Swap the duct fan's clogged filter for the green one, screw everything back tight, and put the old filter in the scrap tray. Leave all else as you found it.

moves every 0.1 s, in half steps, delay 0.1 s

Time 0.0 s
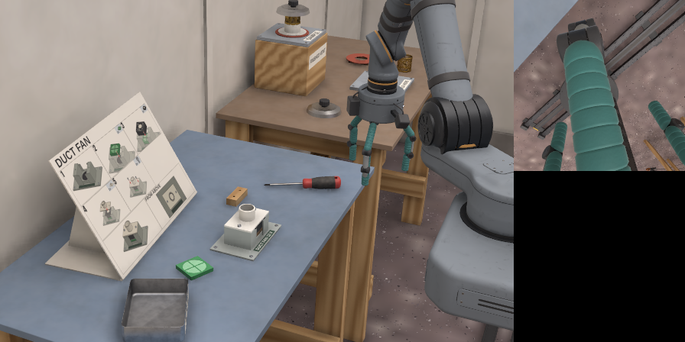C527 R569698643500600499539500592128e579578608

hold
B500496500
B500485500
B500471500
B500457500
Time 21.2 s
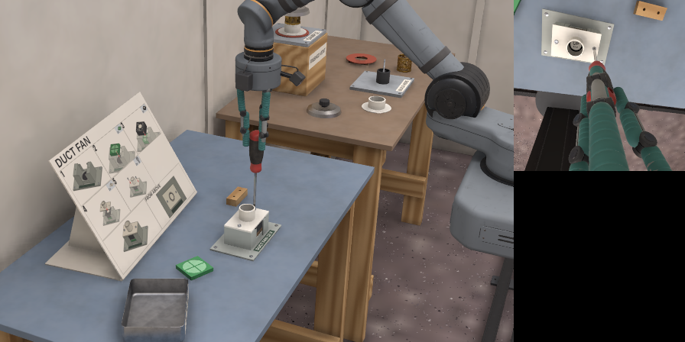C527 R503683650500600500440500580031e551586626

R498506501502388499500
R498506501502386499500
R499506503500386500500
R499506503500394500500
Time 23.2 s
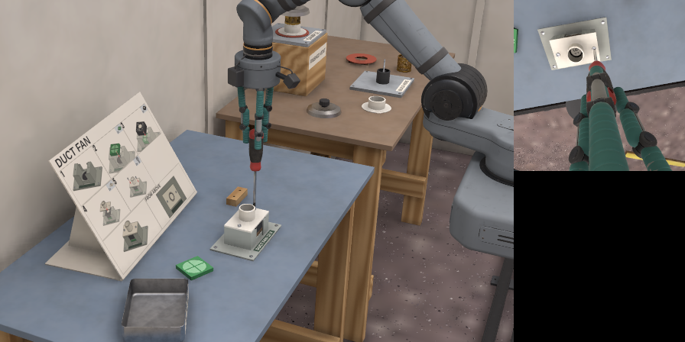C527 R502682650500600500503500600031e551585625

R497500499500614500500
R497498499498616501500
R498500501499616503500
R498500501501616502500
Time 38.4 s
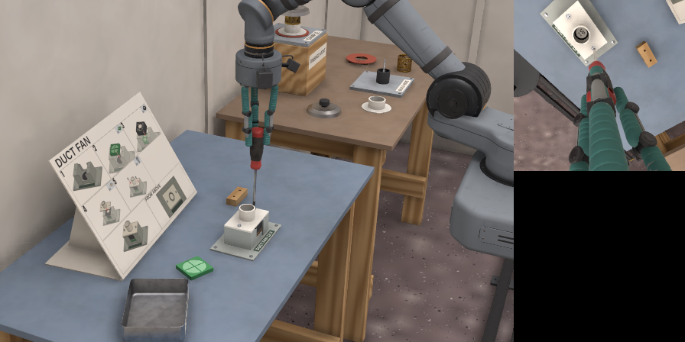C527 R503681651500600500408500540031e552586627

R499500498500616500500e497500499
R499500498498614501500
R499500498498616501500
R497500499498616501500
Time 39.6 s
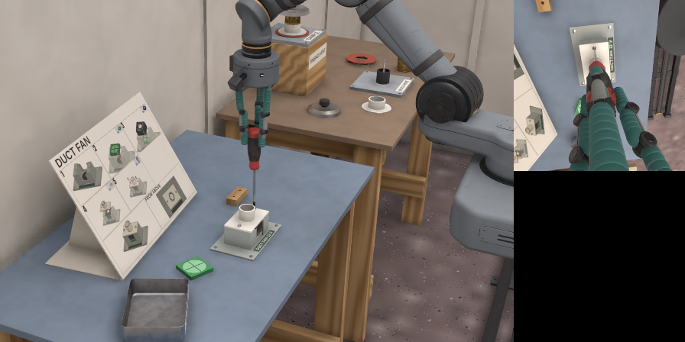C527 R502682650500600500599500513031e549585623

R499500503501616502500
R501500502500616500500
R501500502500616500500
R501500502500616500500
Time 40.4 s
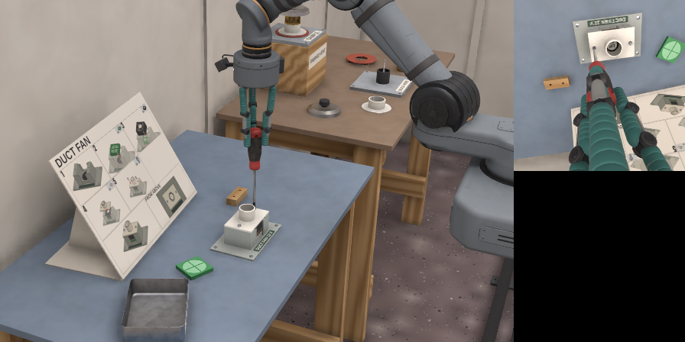C527 R502682651500600500522500402031e547586620

R499504498502408499500
R499504498502386499500
R499504498502382499500
R500504500500380500500
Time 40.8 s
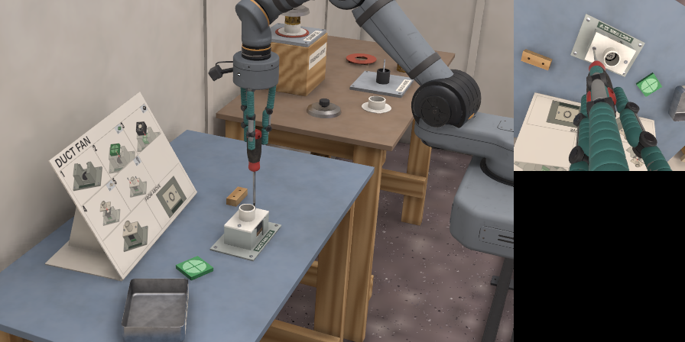C527 R501683650500600500577500436031e547585621

R500504500500380500500
R500504500500382500500
R500504500502382499500
R502504499502380499500
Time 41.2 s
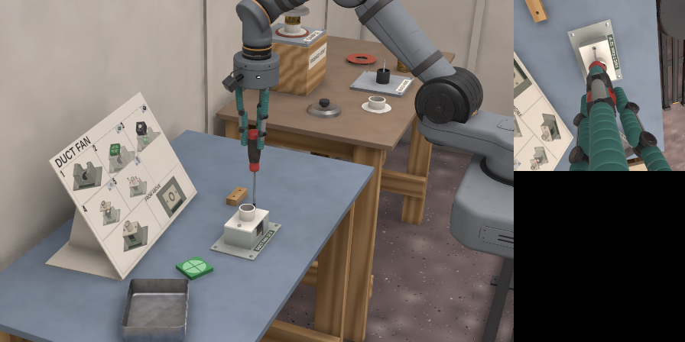C527 R502683650500600500598500518031e548585623

R502504499502380499500
R503504501502380499500
R501504502502382499500
R502504503502382499500
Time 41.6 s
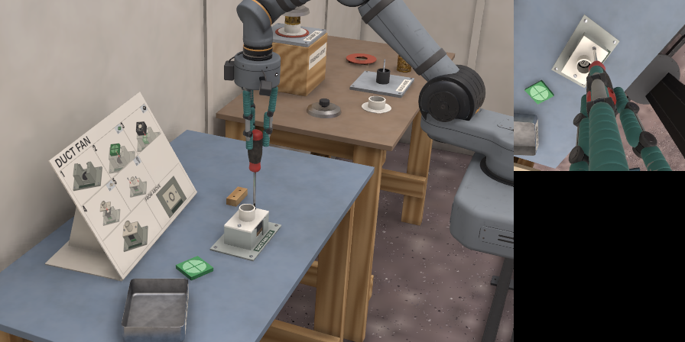C527 R502683650500600500548500587031e550585624

R502504503502382499500
R502504503502382499500
R500504504502380499500
R499504503502380499500
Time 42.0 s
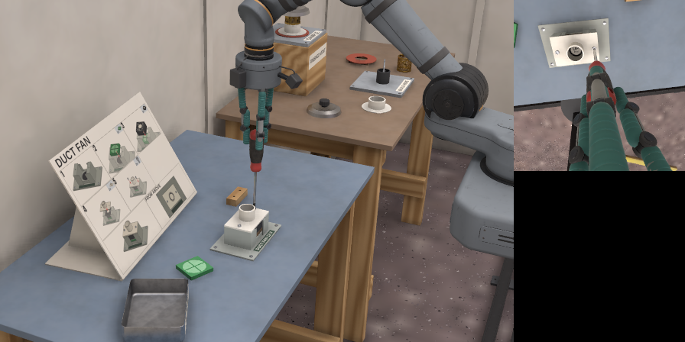C527 R503682650500600500465500594031e551585626

R499504503502382499500
R499504503502380499500
R500504504502380499500
R499504503502380499500
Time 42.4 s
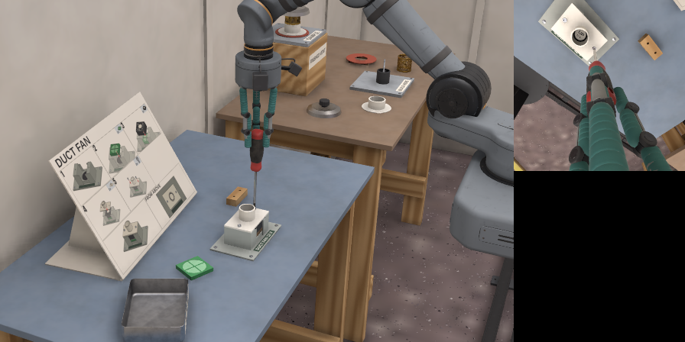C527 R503682651500600500406500533031e552586627

R499504503502388499500
R499504503500428500500
R499504503500474500500
hold
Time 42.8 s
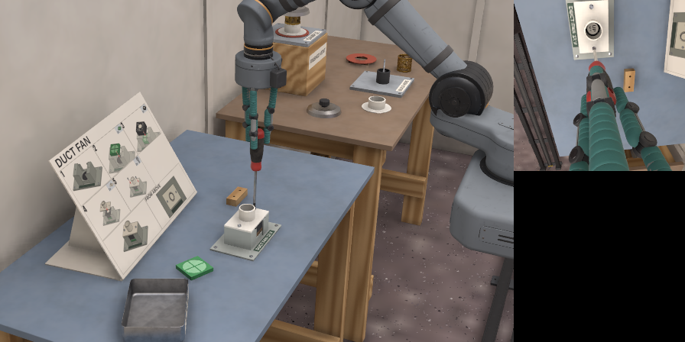C527 R503682651500600500405500470031e552587628

hold
R500498500503504501500
R500494500501518502500
R500492500500556500500
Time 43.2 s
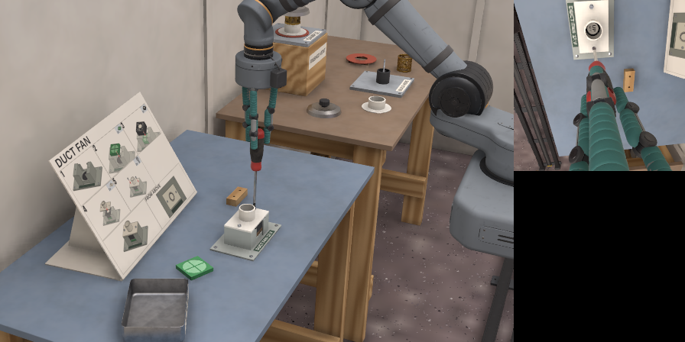C527 R503682651500600500404500473031e553587628

R500494500500594500500
R501498497500612500500
R500500496500616500500
R500500496500616500500
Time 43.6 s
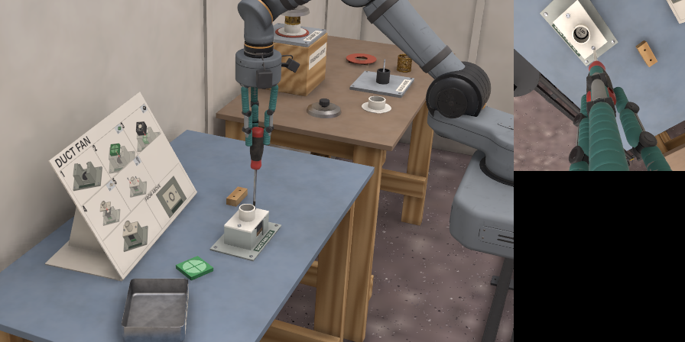C527 R503681651500600500409500541031e552586627

R500500496500614500500e502500499
R499500498499616503500
R500500500499616503500
R497500499498616501500
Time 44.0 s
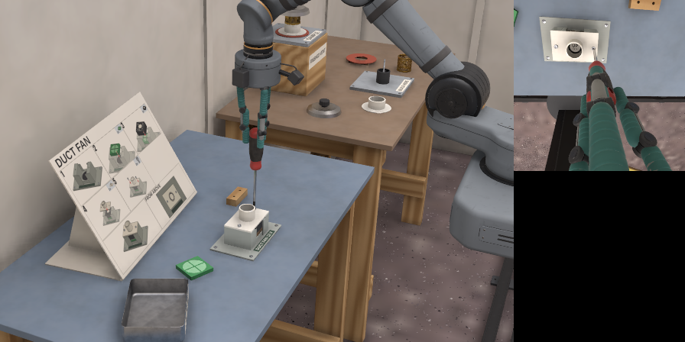C527 R503682650500600500471500596031e552585626

R496500498500614500500
R496500498500614500500
R497498499501616502500
R498498501501616502500
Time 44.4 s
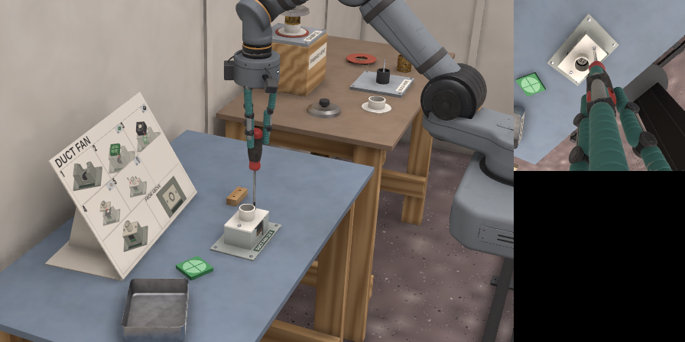C527 R502682650500600500554500584031e551585625

R498500501500616500500
R497500502498616501500
R498500504501614502500
R499498503501616502500
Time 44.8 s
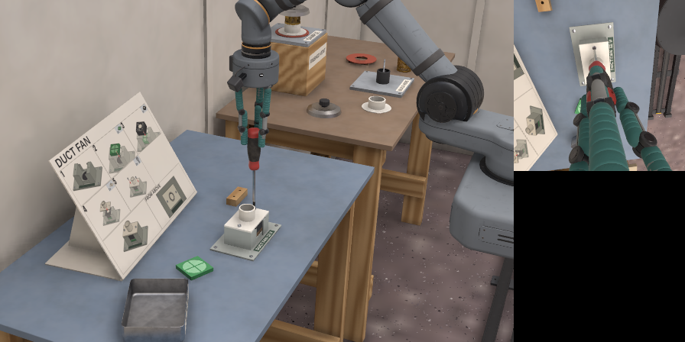C527 R501682650500600500599500513031e549585624

R501498502500616500500
R501500502500614500500
R500500504500614500500
R501500502500616500500
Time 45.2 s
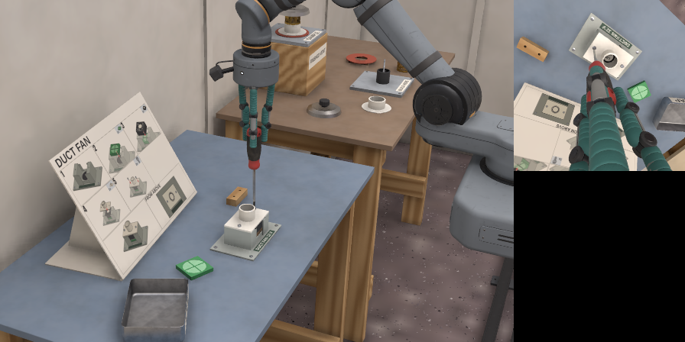C527 R501682651500600500575500433031e548585622

R501500502500608500500
R501506502501568502500
R500510500500516500500
R500508500502454499500
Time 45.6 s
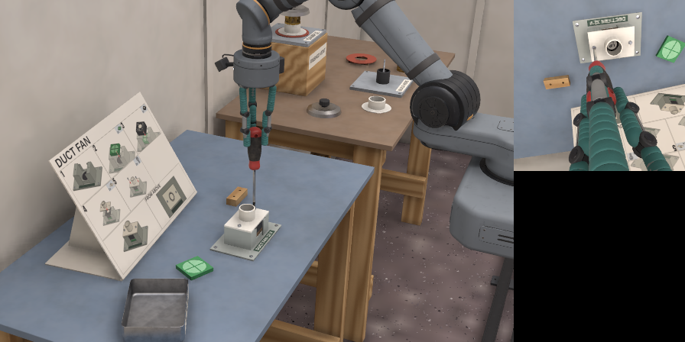C527 R502682651500600500522500402031e547585621

R497504499502408499500
R499504498500386500500
R500504500500382500500
R500504500502380499500
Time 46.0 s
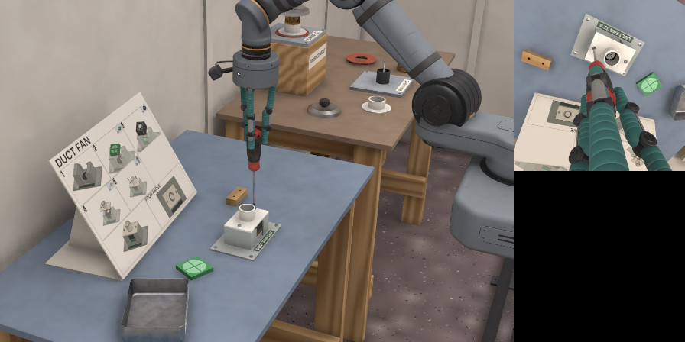C527 R501682651500600500577500436031e547585622

R499504498502380499500
R500504500502380499500
R502504499502382499500
R503504501500380500500
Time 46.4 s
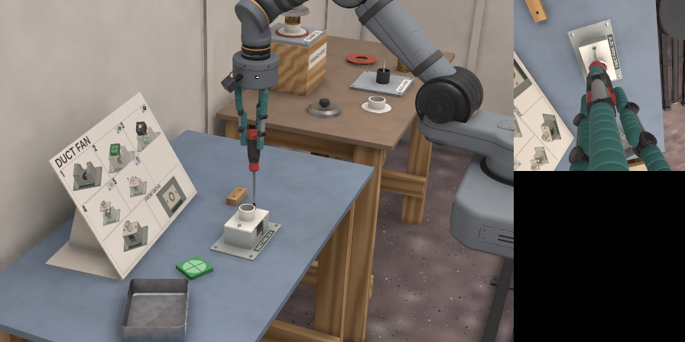C527 R501682650500600500598500518031e548585623

R503504501500380500500
R501504502502380499500
R500504500502382499500
R501504502502380499500
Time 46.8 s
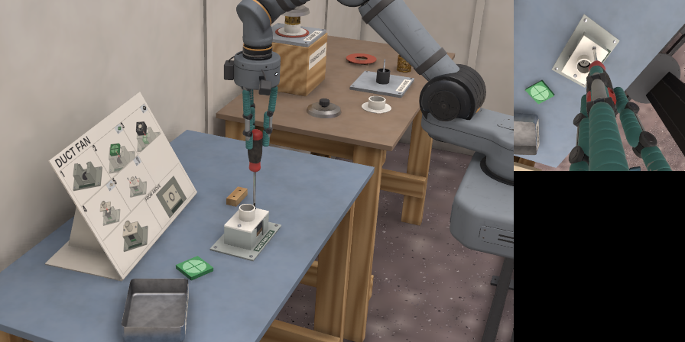C527 R502682650500600500549500587031e550585624

R502504503502380499500
R502504503500382500500
R502504503500380500500
R499504503503380501500
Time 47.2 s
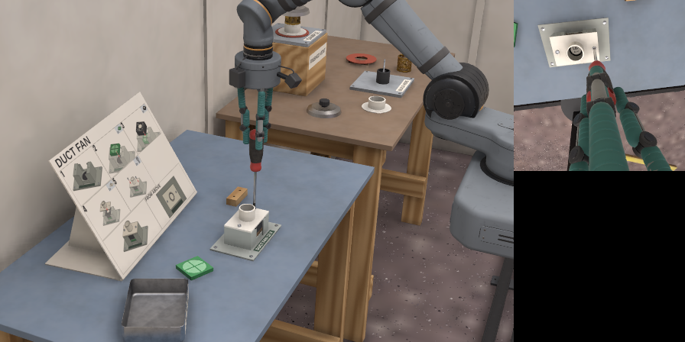C527 R503682650500600500465500594031e551585626

R499504503503380501500
R498504504502380499500
R498504504500382500500
R498504504500380500500
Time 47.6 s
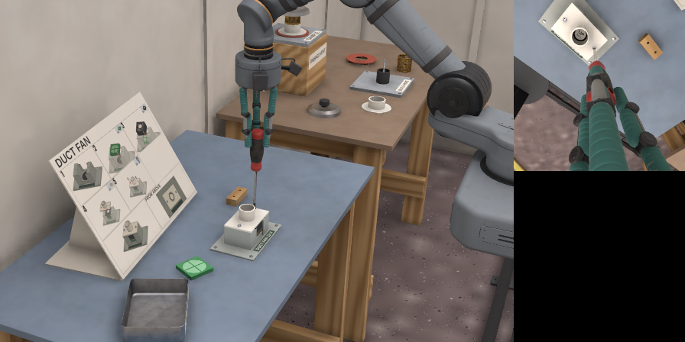C527 R503682651501600500406501533031e552586627

R499504503501388502500
R498504501501428502500
hold
R497504499500494500500
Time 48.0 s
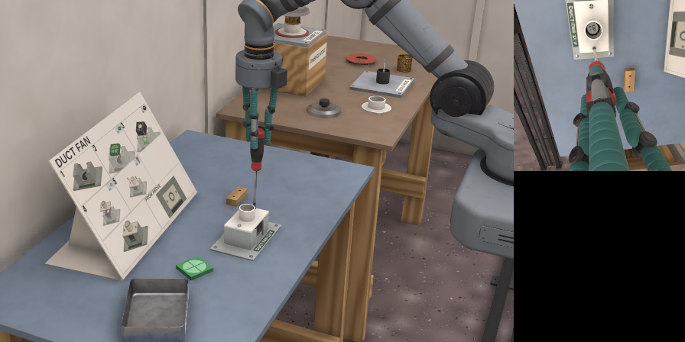C527 R503682651500600500404500471031e553587628

hold
hold
R500498500501504502500
R500492500501518502500
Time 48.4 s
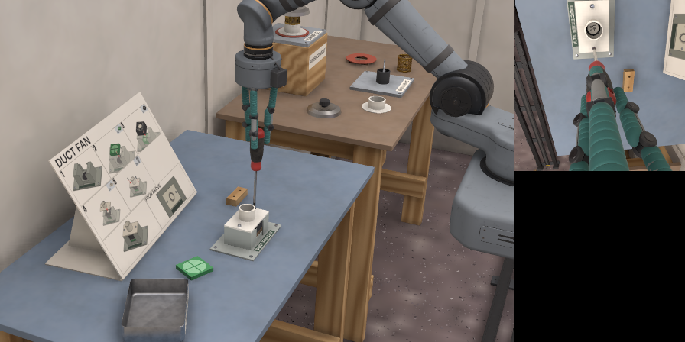C527 R503682651500600500405500470031e552587628

R500492500500556500500
R502496499500594500500
R501500497500612500500
R500500496498616501500
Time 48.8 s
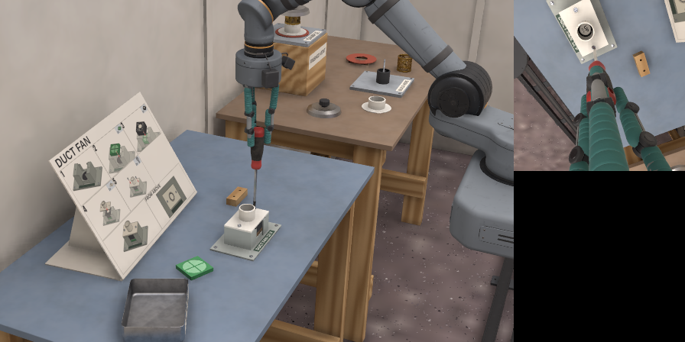C527 R503681651500600501402500520031e553586627

R500498496498616501500
R500498496500616500500
R498500497500614500500
R496500498500614500500
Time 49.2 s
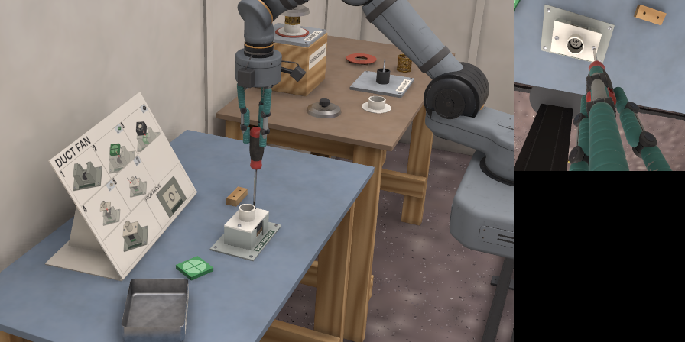C527 R503681650500600500451500587031e552585626

R497500499500616500500
R497500499501616502500
R497500499501616502500
R497498499501614502500
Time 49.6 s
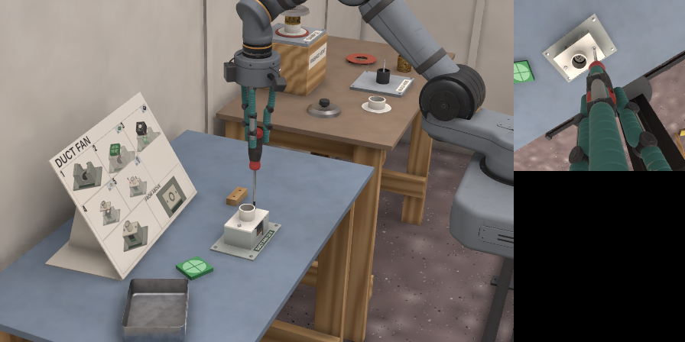C527 R502681650500600500535500594031e550584624

R498498501498614501500e498502501
R497500502498616501500
R498500504501616502500
R498500501501616502500
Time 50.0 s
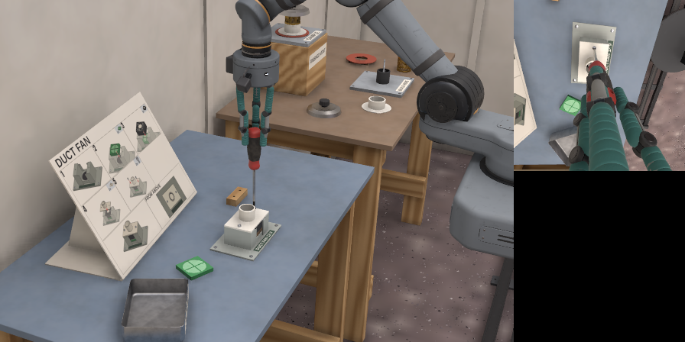C527 R501681650500600500597500524031e549585623

R498500501500616500500
R499500503500616500500
R501500506500616500500
R500498504500616500500
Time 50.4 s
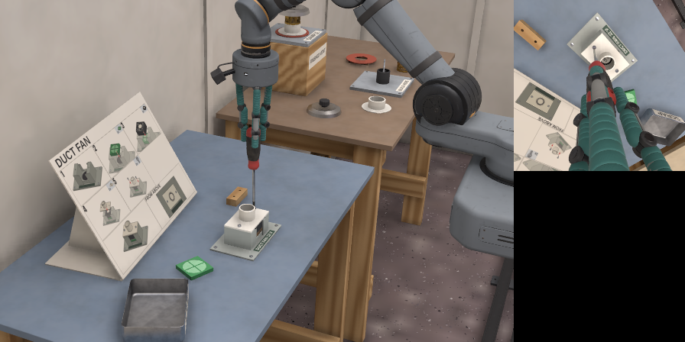C527 R501681650500600500587500451031e548585622

R501498502500616500500
R503500501500608500500
R501506502500568500500
R500510500502516499500
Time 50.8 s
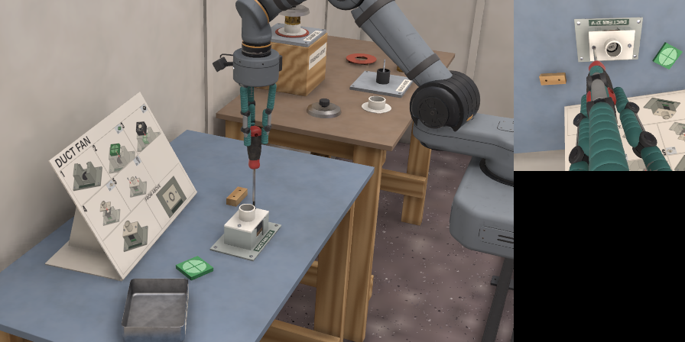C527 R502681651500600500525500403031e547585621

R500508500502456499500
R499504498501412502500
R499504498500392500500
R497504499502386499500
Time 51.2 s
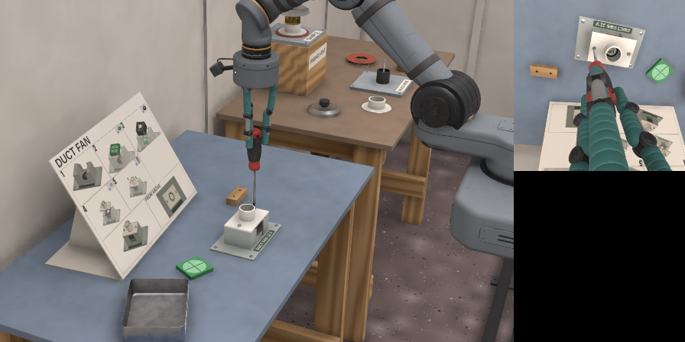C527 R502682651500600500560500420031e547585621

R499504498500386500500
R499504498500384500500
R499504498500386500500
R501504497500386500500
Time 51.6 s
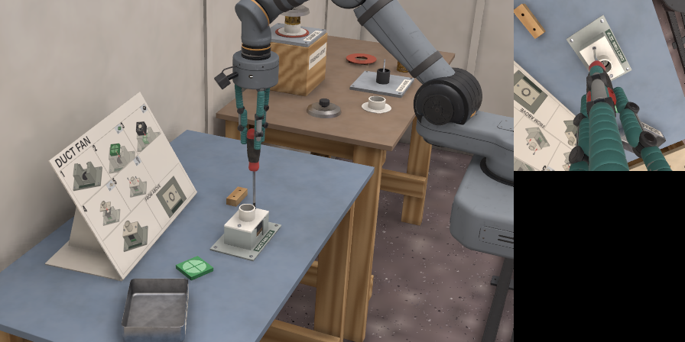C527 R501682650500600500600500491031e548585622

R502504499500386500500
R502504499500384500500
R503504501500386500500
R503504501502386499500
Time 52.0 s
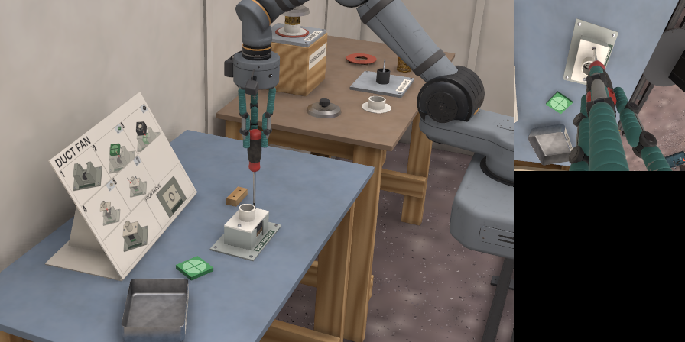C527 R502682650500600500573500568031e549585623

R503504501502386499500
R501504502502384499500
R502504503500386500500
R502504503500386500500
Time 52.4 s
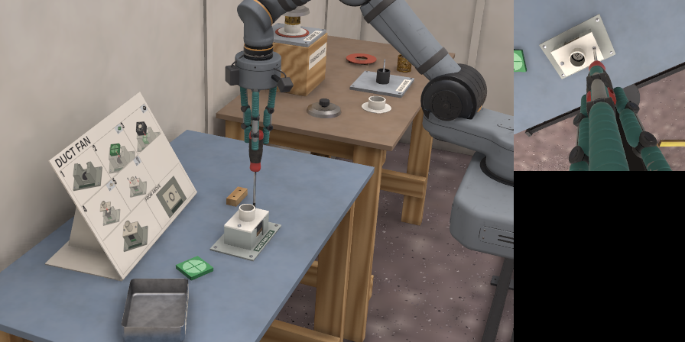C527 R503682650500600500499500600031e551585625

R502504503502384499500
R499504503502384499500
R500504504502386499500
R500504504502386499500
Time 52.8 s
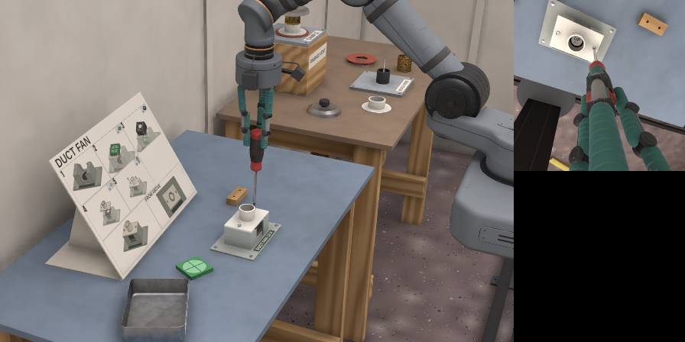C527 R503682650500600500424500565031e552585626

R499504505502386499500
R498504504502386499500
R498504504502386499500
R498504504500394500500
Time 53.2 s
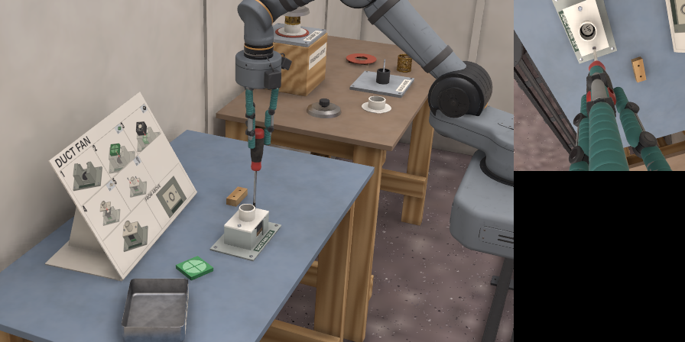C527 R503682651500600500401500488031e552586628

R499504503500432500500
hold
hold
hold
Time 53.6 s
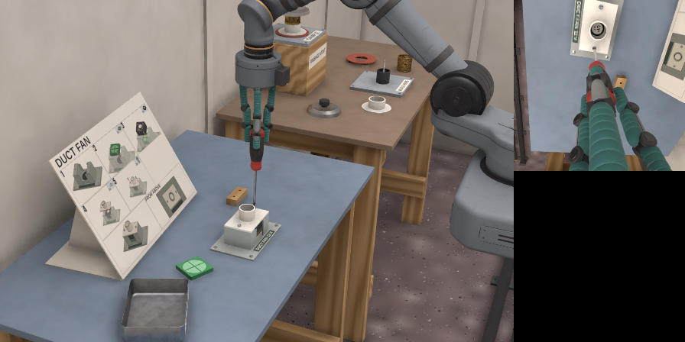C527 R503682651500600500413500450031e553587628

R498502501
R498498501
R500488500
R500478500501506502500
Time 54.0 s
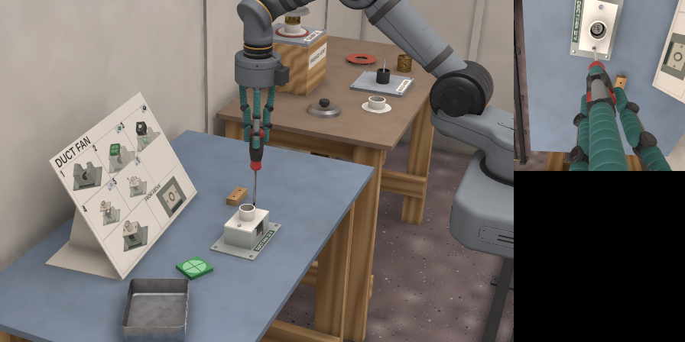C527 R503682651500600500413500450031e553587628

R501472497500524500500
R500470496500544500500
R499478494500568500500
R499486491500586500500
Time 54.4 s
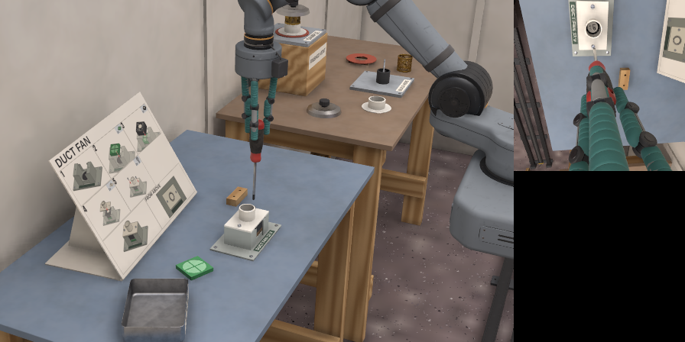C527 R502676651500600500404500472031e554585627

R500490488498596501500
R499492487498602501500
R497496483498602501500
R495496484499602498500e497498490
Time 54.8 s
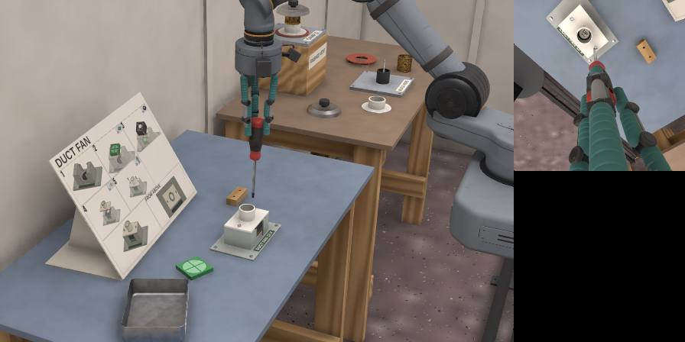C527 R502674648499600500410499543031e554583625

R495496484499602498500
R495496484500602500500
R494498482499602503500
R494498482498602501500
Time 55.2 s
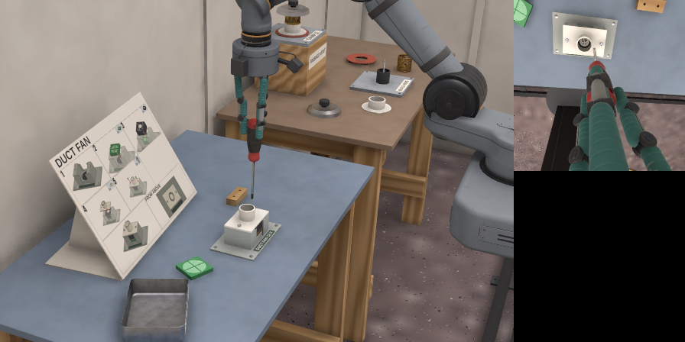C527 R501673645500600500464500593031e553582622

R494498485500604500500
R492498486500602500500
R493500483500602500500
R494500485500602500500
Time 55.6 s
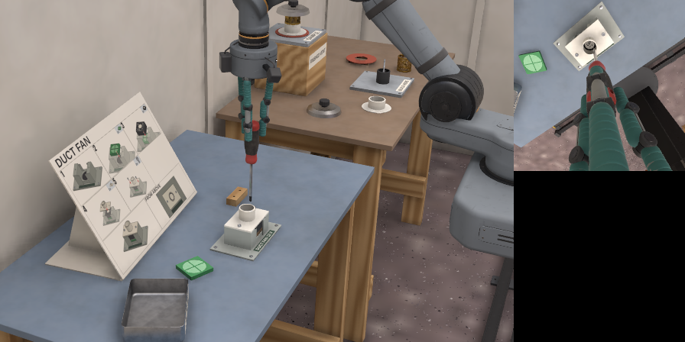C527 R500673641500600500539500592031e551581619

R494500485501604502500
R493500488501602502500
R495502487500602500500
R495502487500604500500
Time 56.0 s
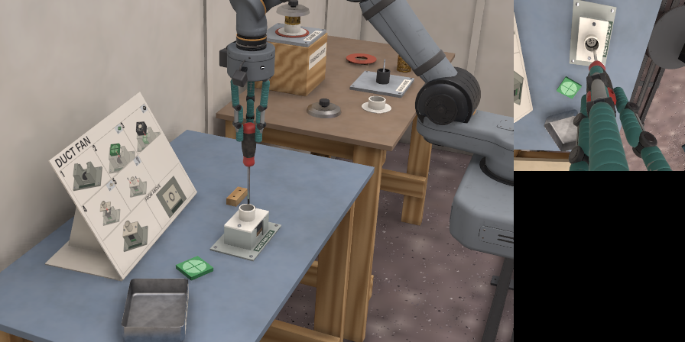C527 R499673638500600500592500539031e550580615

R495502487500604500500
R496502489500602500500
R496504489501602502500
R496506489501602502500
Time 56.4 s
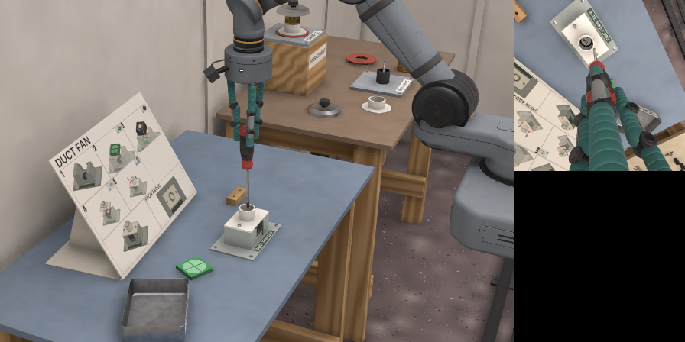C527 R498674636500600500593500464031e548580612

R497506490500602500500
R497506490500604500500
R498508492500602500500
R500510493500596500500
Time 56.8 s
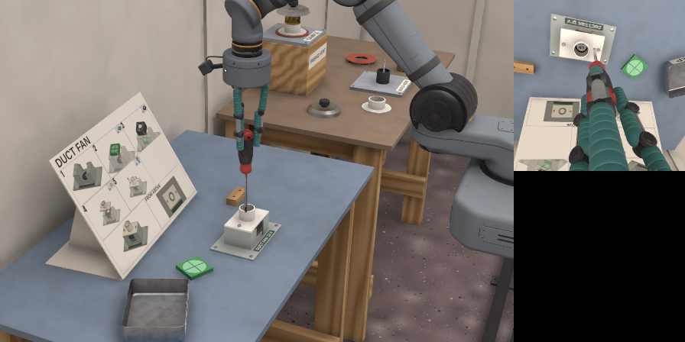C527 R497676633500600500533500406031e546581608

R500514496501578502500
R501516497501558502500
R502512499500536500500
R500508500500516500500
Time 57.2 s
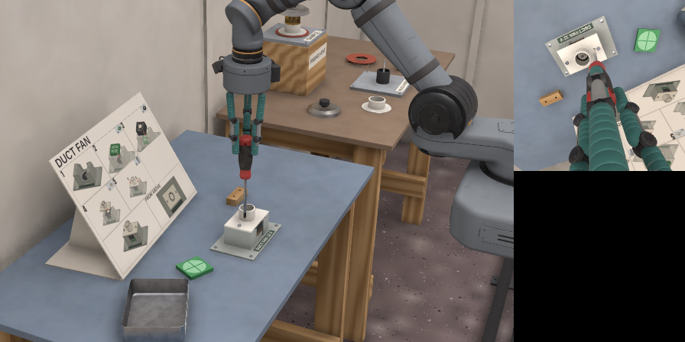C527 R497679632500600500490500400031e545581607

R500504500
R502502499500502500500
hold
hold
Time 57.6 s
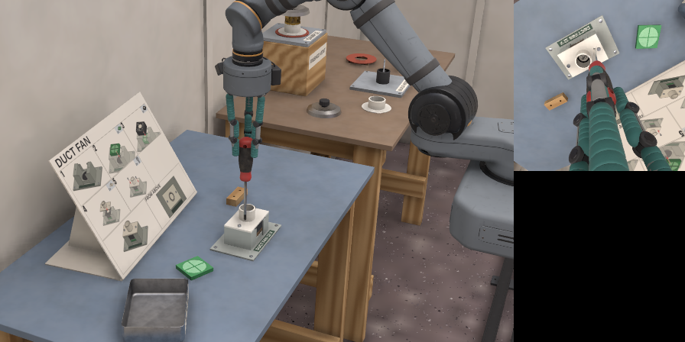C527 R497680632500600500486500401031e545582607

R491500501500512500500
R483502498499526498500
R485506497499532498500
R487508498501532502500
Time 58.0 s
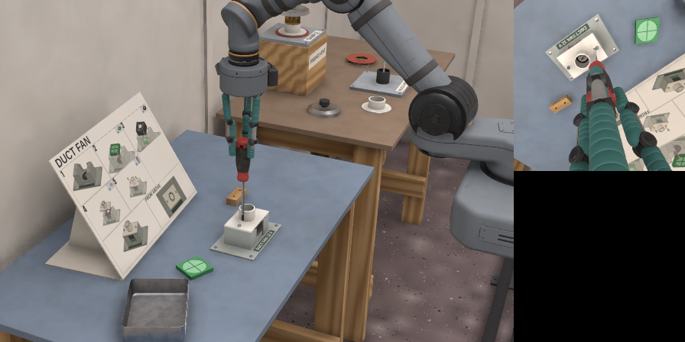C527 R495680632501600500474500404031e543583607

R495508499501530502500
R501508497500528500500
R500512500500518500500
R500514500500500500500
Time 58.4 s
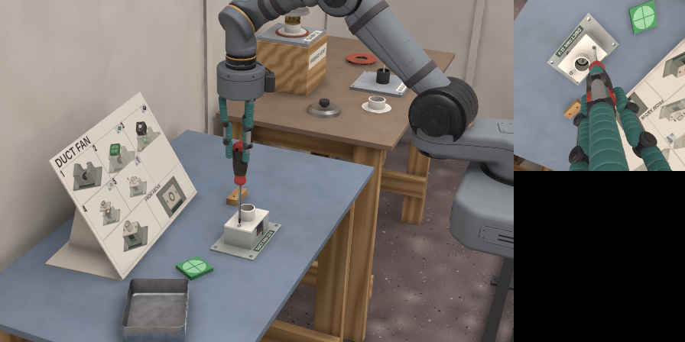C527 R494682632500600500453500412031e542585606

R500510500500460500500
R498504501500420500500
R497504499500402500500
R497504499500400500500
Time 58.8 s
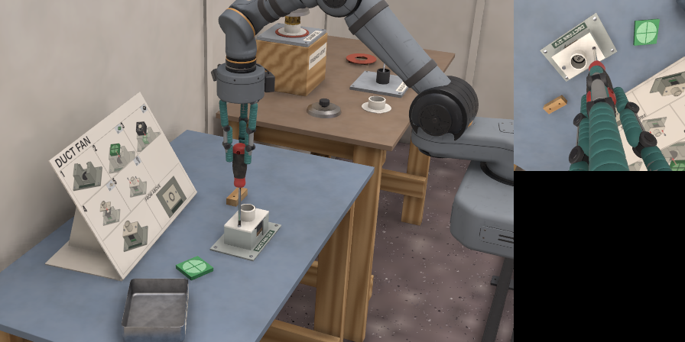C527 R494683632500600500490500401031e541585607

R497504499500402500500
R497504499500400500500
R497504499500400500500
R499504498500400500500
